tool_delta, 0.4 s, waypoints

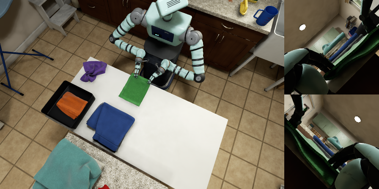R -32 1219 666, -15 71 -69, -19 -70 -69, 53, tips 12 6 104, 18 72 106, 4 72 106. L 83 1219 606, -47 71 -53, 43 70 56, 54, tips 12 -6 104, 17 -73 105, 4 -72 105. Base. Camera 2014, 1 93 37, 100 -1 0

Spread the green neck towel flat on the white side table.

R498515511491500500501t500501500i500501500m500500499 L499485510509500500499t500499500i500501500m500501500 B500500500
